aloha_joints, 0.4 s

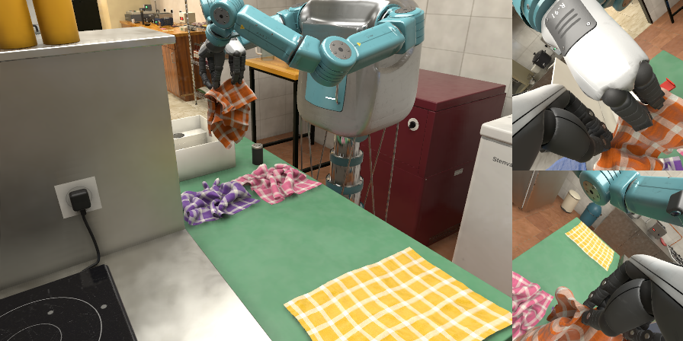R joints 78 14 -52 87 83 -87 -20, 469 16 344, 0 0 -100, 8 100 0, 0, tips 16 36 124, 23 49 125, 4 47 125. L joints 81 11 -47 67 81 -89 -34, 544 22 344, 1 0 -100, -14 99 0, 0, tips 14 -42 124, 22 -47 125, 4 -51 125. Torso joints 387. Base. Camera 1000 1022 601, -45 -78 -44, -86 52 -3
[1.406, 0.195, -0.824, 1.175, 1.409, -1.553, -0.589, 0.00, 0.014, -0.042, 0.124, 0.022, -0.047, 0.125, 0.004, -0.051, 0.125, 1.361, 0.238, -0.906, 1.513, 1.457, -1.521, -0.347, 0.00, 0.016, 0.036, 0.124, 0.023, 0.049, 0.125, 0.004, 0.047, 0.125, 0.387, 0.000, 0.000, 0.000]

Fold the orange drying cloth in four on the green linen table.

[1.406, 0.194, -0.824, 1.175, 1.408, -1.553, -0.588, 0.00, 0.018, -0.060, 0.116, 0.019, -0.035, 0.119, 0.005, -0.046, 0.122, 1.361, 0.240, -0.906, 1.515, 1.458, -1.521, -0.346, 0.00, 0.018, 0.057, 0.116, 0.019, 0.034, 0.118, 0.005, 0.040, 0.121, 0.387, -0.002, 0.121, -0.002]
